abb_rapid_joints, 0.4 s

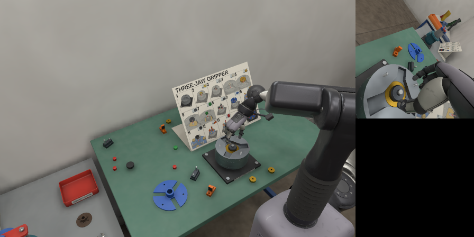R joints 110 65 72 98 -49 -71 -65, 460 -178 985, 1 0 -100, -1 100 0, 31, tips 13 9 104, 13 70 105, 5 37 62, -8 34 56. Torso joints 753. Base. Camera -87 348 1721, 68 -35 -64, -49 -87 -5
MoveAbsJ [109.8,64.9,71.6,97.8,-49.1,-70.6,-65.2], vmax, fine, tool0;
g_MoveTo 31.4;
Set_thumb [12.8,9.3,104.3];
Set_index [13.0,69.7,104.9];
Set_middle [5.2,36.8,62.1];
Set_ring [-8.3,33.8,55.6];
Set_torso [752.9];
Set_base [0.0,0.0,0.0];

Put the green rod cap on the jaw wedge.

MoveAbsJ [109.0,57.5,72.1,94.8,-52.7,-61.5,-50.5], vmax, fine, tool0;
g_MoveTo 23.0;
Set_thumb [12.8,14.8,104.3];
Set_index [13.0,65.2,104.9];
Set_middle [5.2,36.9,61.8];
Set_ring [-8.3,33.8,55.7];
Set_base [-0.1,0.1,0.0];
